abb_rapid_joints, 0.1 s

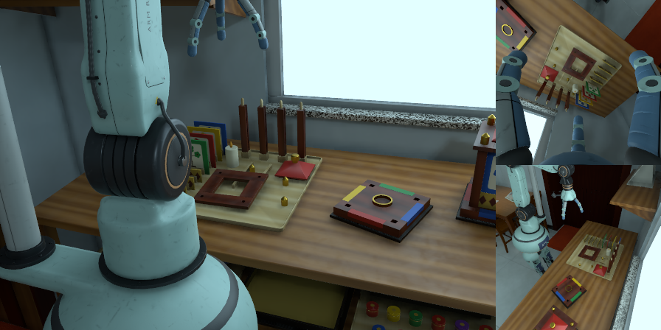R joints -4 -2 102 0 76 -86, 387 29 445, 0 0 -100, 0 100 0, 142, tips 0 -82 147, 71 41 147, -71 41 147. Torso joints 322. Base. Camera -527 -383 660, 83 34 -45, 36 -93 -6
MoveAbsJ [-4.3,-2.4,102.4,-0.3,76.1,-85.6], vmax, fine, tool0;
g_MoveTo 142.1;
Set_thumb [0.0,-81.8,146.7];
Set_index [70.7,40.8,146.7];
Set_middle [-70.7,40.8,146.7];
Set_torso [321.5];
Set_base [0.0,0.0,0.0];

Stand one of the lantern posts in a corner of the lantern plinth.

MoveAbsJ [-4.2,-2.5,102.5,-0.3,76.1,-85.7], vmax, fine, tool0;
Set_base [8.4,13.6,-0.2];
